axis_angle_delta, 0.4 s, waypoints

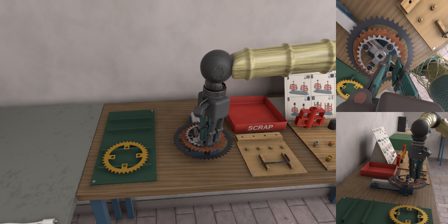R 639 -34 96, 0 0 -100, -96 -30 0, 15. Camera 119 229 558, 81 -20 -55, -25 -97 -2

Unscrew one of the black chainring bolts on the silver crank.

position: -1.2 0.1 0.0; rotation: 0.00 0.00 -1.00 48.5
